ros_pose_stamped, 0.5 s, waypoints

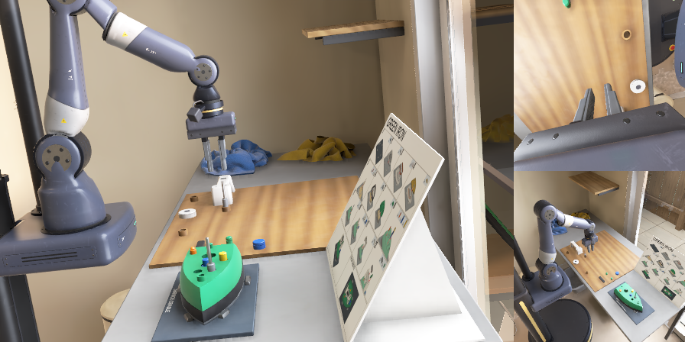R 409 28 947, 0 0 -100, -100 0 0, 20. Base. Camera 591 -1496 1269, -6 97 -22, 99 3 -12
pose: {position: {x: 0.4091, y: 0.0276, z: 0.9472}, orientation: {x: -0.708, y: 0.707, z: -0.001, w: 0.000}}
gripper: {position: 0.0205}
base: {forward: 0.0000, left: 0.0000, turn_left: 0.000}

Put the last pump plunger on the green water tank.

pose: {position: {x: 0.4063, y: 0.1164, z: 0.9143}, orientation: {x: -0.708, y: 0.707, z: 0.002, w: 0.002}}
base: {forward: 0.0000, left: 0.0001, turn_left: 0.000}
